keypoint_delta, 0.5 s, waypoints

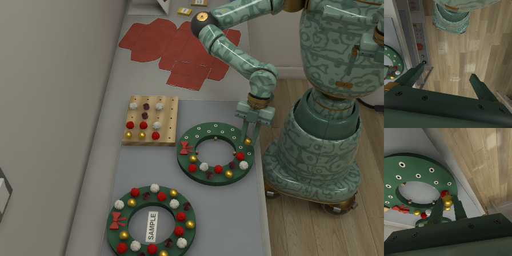R 180 1008 868, -17 91 -39, 92 0 -40, 24. L 521 793 936, 0 100 0, 96 0 -28, 110. Base. Camera 1105, 0 74 67, 100 0 0

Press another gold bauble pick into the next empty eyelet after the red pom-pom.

R509515497506501497496501503 L500500500 B500500500
